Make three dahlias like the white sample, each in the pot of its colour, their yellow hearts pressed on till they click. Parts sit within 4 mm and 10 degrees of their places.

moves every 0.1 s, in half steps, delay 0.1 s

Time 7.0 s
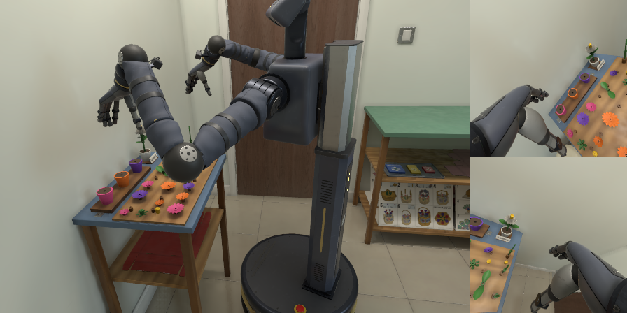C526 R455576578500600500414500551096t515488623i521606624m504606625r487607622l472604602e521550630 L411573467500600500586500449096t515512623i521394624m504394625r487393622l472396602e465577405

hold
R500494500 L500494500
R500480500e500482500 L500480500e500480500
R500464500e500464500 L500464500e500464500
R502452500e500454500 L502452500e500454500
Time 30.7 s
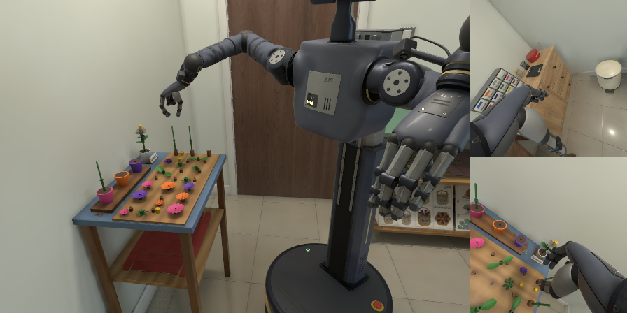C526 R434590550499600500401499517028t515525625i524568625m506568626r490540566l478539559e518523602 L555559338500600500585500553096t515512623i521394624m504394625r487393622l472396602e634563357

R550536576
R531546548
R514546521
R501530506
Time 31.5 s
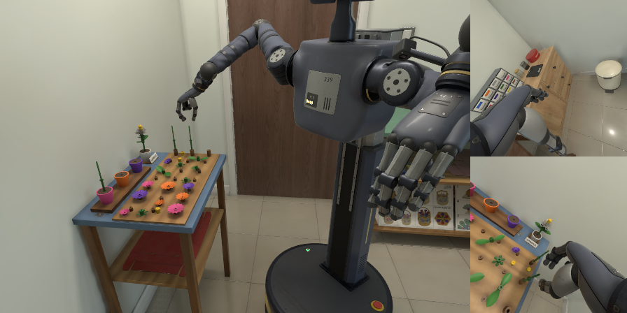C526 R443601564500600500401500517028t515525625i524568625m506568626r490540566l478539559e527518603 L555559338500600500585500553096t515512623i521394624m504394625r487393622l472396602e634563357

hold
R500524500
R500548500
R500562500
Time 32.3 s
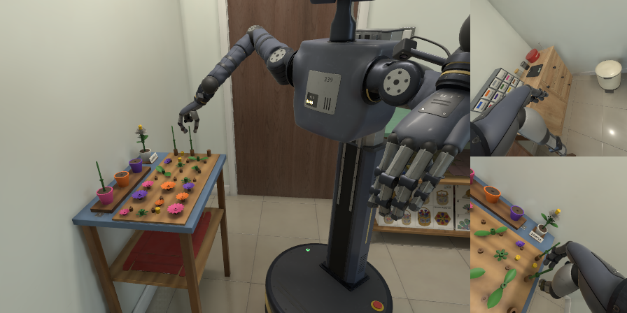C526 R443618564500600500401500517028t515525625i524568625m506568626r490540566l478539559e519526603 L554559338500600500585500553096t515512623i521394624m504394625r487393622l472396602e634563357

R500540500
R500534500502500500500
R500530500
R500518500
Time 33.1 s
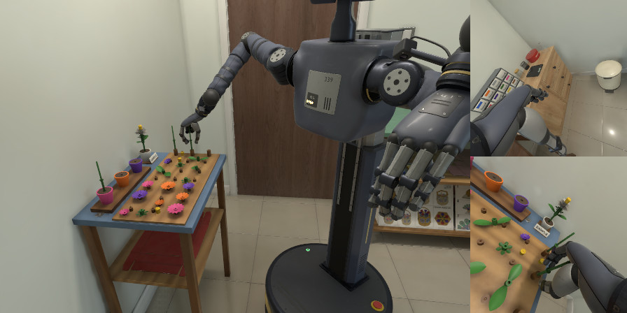C526 R443628564500600500401500517026t515526625i524567625m506567626r490540566l478539559e515530603 L555559338500600500585500553096t515512623i521394624m504394625r487393622l472396602e634563357

Rt500506500i500495500m500494500
Rt500505500i500495500m500494500
Rt500505500i500495500m500494500
Rt500505500i500495500
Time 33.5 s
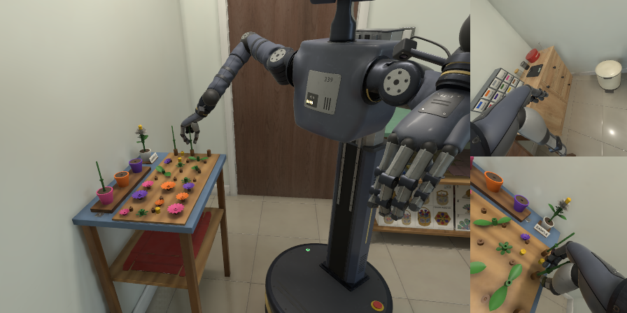C526 R443628564500600500401500517011t515533625i524560625m506559626r490540566l478539559e515530603 L555559338500600500585500553096t515512623i521394624m504394625r487393622l472396602e634563357

Rt500502499i500499500m500498499
Rt500504499i499498500m500497499r500500499l501501499
Rt500502500i500499500m500499500r499500500l501500500
Rt500503499i500498499m500498499r500500499l500500499
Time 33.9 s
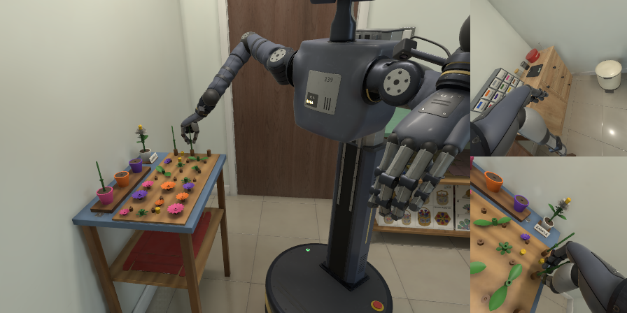C526 R443628564500600500401500517004t516538624i523558625m506556625r490540565l479539559e515530603 L555559338500600500585500553096t515512623i521394624m504394625r487393622l472396602e634563357

Rt500503499i500498499r500500497l500500498
Rt499499500i500499500m500501500r500500501l500500501
Rt499500500m500500501r500500501l500500501
R500496500t500501500m500499500r500501500l500501500
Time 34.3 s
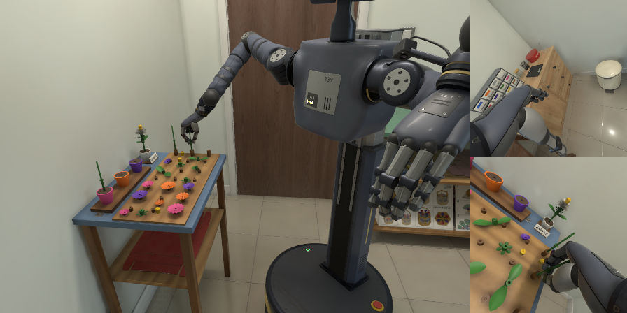C526 R443628564500600500401500517002t515538624i524556625m506556625r490540565l479539559e515530603 L555559338500600500585500553096t515512623i521394624m504394625r487393622l472396602e634563357

R500478500r500500497l501501498
R500460500t500502500r500500497l501500497
R500448500r500500497l500500498
R500446498i500499500m500499500r500501498
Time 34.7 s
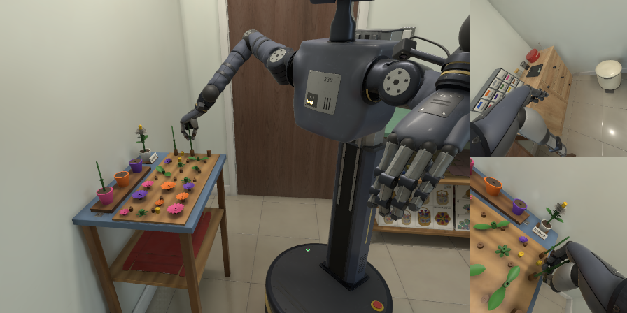C526 R443621564500600500401500517001t515540624i524556625m506555625r490540562l479540556e518527603 L555559338500600500585500553096t515512623i521394624m504394625r487393622l472396602e634563357

R491448488
R477448475
R460442457r500500501
R446436442t501500500l501500501e462532495
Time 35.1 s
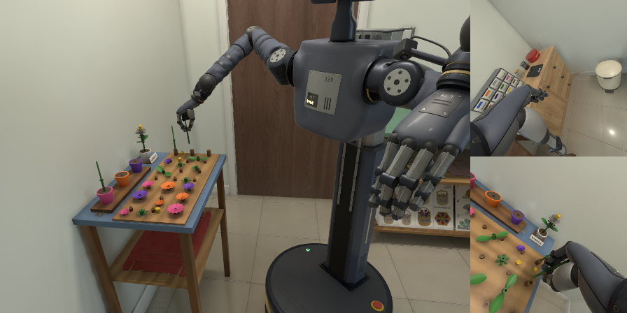C526 R438609559500600500401500517001t515540624i524556625m506554625r490541561l478540556e518525603 L555558338500600500585500553096t515512623i521394624m504394625r487393622l472396602e634563357

R435444430r500500502
R428460421
R425482416t499500500l500500501
R422498415r500499501
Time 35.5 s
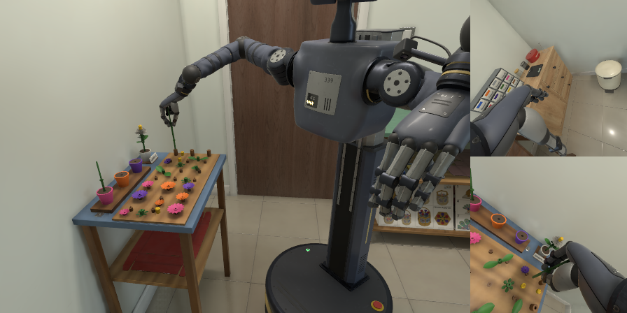C526 R424600542501600500401500517001t515539624i524556625m506554625r490541563l479540557e501539598 L555558338500600500585500553096t515512623i521394624m504394625r487393622l472396602e634563357

R422504413
R422504413r500500501l500500501
R422504413e417566416
R422504413e423550408
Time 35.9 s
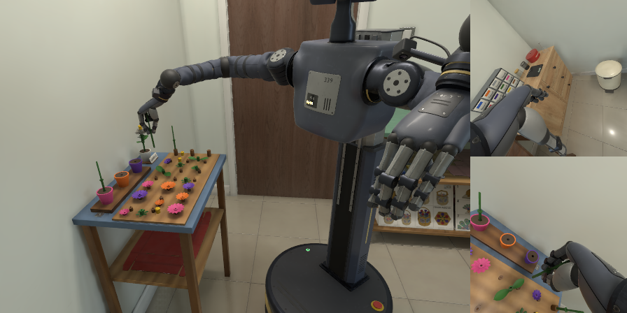C526 R407601523501600500401501517001t515539624i524556625m506554625r490541564l479540558e482556583 L555558338500600500585500553096t515512623i521394624m504394625r487393622l472396602e634563357

R422506413
R424508414
R428518419
R437530431
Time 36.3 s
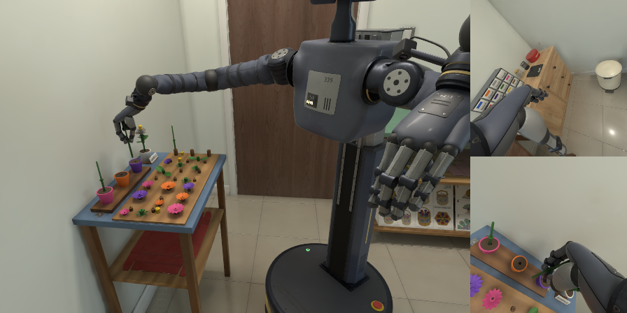C526 R390603505501600500401501517001t515539624i524556625m506554625r490541564l478540558e468563561 L554559338500600500585500553096t515512623i521394624m504394625r487393622l472396602e634563357

R458542457
R481544482
R496530499
R499510502
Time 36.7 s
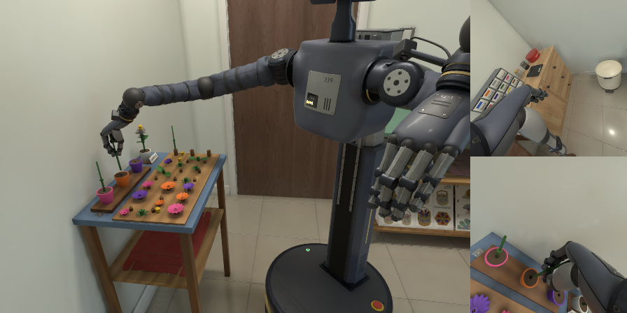C526 R385611498501600501401501517001t515539624i524556625m506554625r490541564l479540558e466567552 L554559338500600500585500553096t515512623i521394624m504394625r487393622l472396602e634563357

hold
Rr500500501
hold
hold
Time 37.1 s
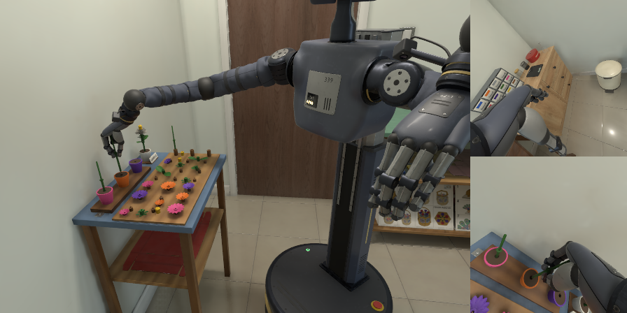C526 R385611499500600500401500517001t515539624i524556625m506554625r490541565l479540558e466567552 L555559338500600500585500553096t515512623i521394624m504394625r487393622l472396602e634563357

hold
R499510504
R495520505
R495522505
R498520500
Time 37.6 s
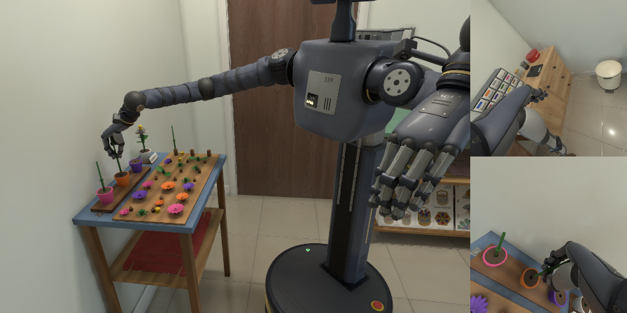C526 R384614499500600500401500517001t515539624i524556625m506554625r490541565l479540558e466568552 L555559338500600500585500553096t515512623i521394624m504394625r487393622l472396602e634563357

R500518500
R502516500
R500510500e500496502
R500504500
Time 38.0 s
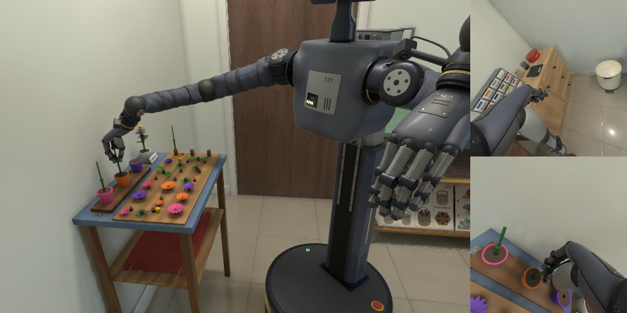C526 R384617499500600500401500517001t515539624i524556625m506554625r490541565l479540558e467569552 L555559338500600500585500553096t515512623i521394624m504394625r487393622l472396602e634563357

hold
hold
R502510500
R503520497
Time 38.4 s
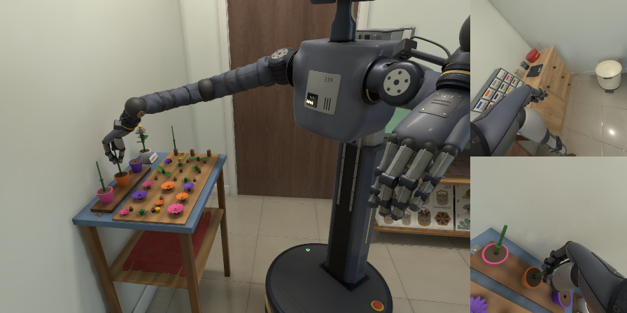C526 R384618499500600500401500517001t515539624i524556625m506554625r490541565l479540558e467569552 L555559338500600500585500553096t515512623i521394624m504394625r487393622l472396602e634563357

R503526497
R503522497t500499500i500501500m500501500
R502512500t500497500i500503500m500503500
R500504500t500493500i500507500m500508500l500499501
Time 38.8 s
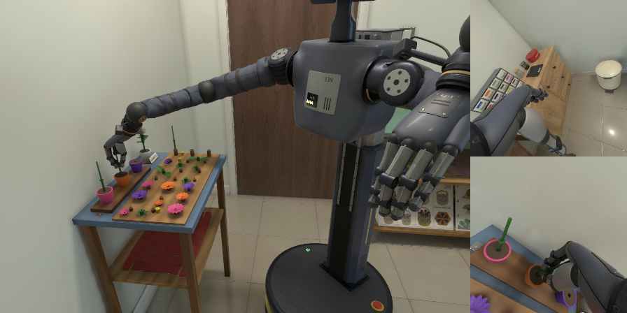C526 R385623499500600500401500517002t515538624i524556625m506554625r490541565l479540558e467571552 L554559338500600500585500553096t515512623i521394624m504394625r487393622l472396602e634563357

Rt500490500i500508500m500510500r500500501
Ri500507500m500508500
hold
hold
